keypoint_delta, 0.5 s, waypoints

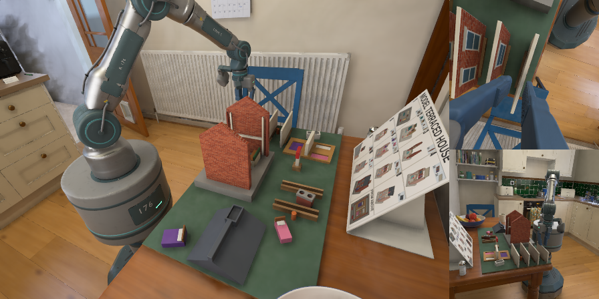R 35 467 987, 0 100 -1, -90 1 44, 24. Base. Camera 1341, -5 57 82, 100 9 0

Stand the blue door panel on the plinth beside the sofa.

R502547501500499499500499499
